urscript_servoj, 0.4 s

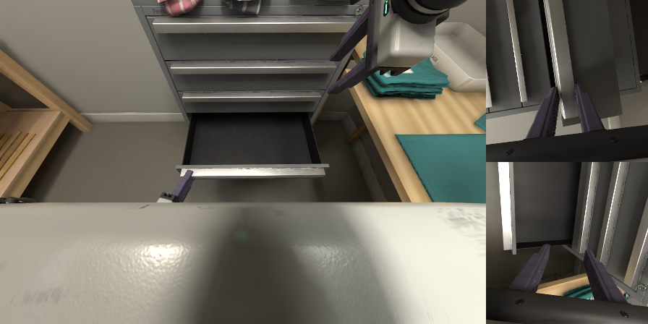R joints 111 52 -86 124 84 -92 -16, 467 -201 929, 50 -2 -87, 87 -4 50, 59. L joints 35 47 -122 94 -72 -77 53, 395 214 537, 95 -26 -19, -20 0 -98, 28. Torso joints 196. Base. Head 0 62. Camera 136 1 1146, 47 0 -88, 0 -100 0
servoj([1.9401, 0.9158, -1.4975, 2.1710, 1.4601, -1.6010, -0.2788]) # right
rq_move(137) # right
servoj([0.6183, 0.8182, -2.1260, 1.6364, -1.2534, -1.3468, 0.9215]) # left
rq_move(200) # left
set_torso([0.196])
set_base([0.000, 0.000, 0.0000])
set_head([-0.0008, 1.0812])

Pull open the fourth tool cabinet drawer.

servoj([1.9395, 0.9200, -1.4972, 2.1757, 1.4592, -1.5999, -0.2778]) # right
servoj([0.6002, 0.8408, -2.1326, 1.6899, -1.2676, -1.3646, 0.8876]) # left
rq_move(255) # left
